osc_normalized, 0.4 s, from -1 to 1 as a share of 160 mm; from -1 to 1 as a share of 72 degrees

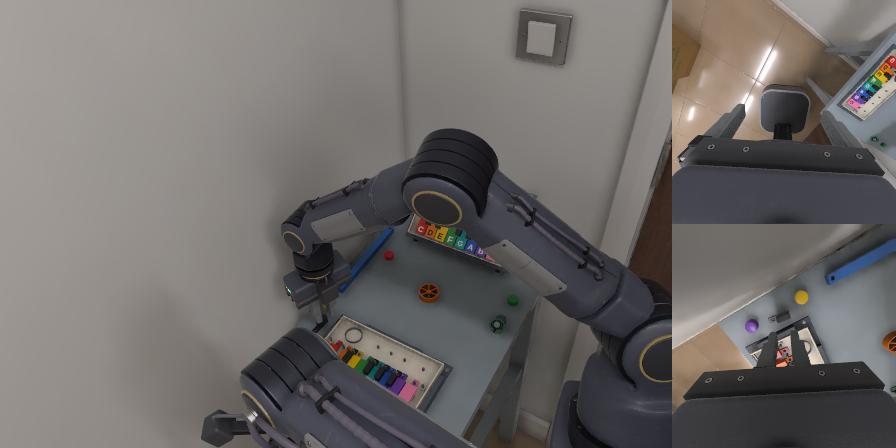R 537 -363 61, 3 -2 -100, -77 -64 -1, 18. L 444 38 264, 0 0 -100, 0 -100 0, 110. Base. Camera 324 285 901, 18 -71 -68, -98 -13 -12

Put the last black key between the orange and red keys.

[0.056, -0.082, -0.029, -0.002, 0.000, 0.168, 0.67, 0.000, 0.000, 0.000, 0.000, 0.000, 0.000, -1.00, 0.000, 0.000, 0.000]
